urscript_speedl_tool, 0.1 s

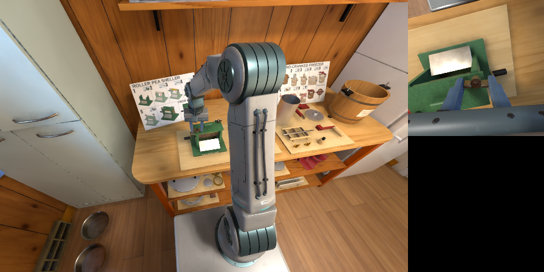R -37 541 534, -1 100 0, -100 -1 -6, 39. Base. Camera 721, 0 74 67, 100 0 0

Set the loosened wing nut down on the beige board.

speedl(in_tool([0.000, 0.000, 0.000, 0.00, 0.01, -1.49]), a=5)
rq_move(187)
set_base([0.000, 0.000, 0.00])
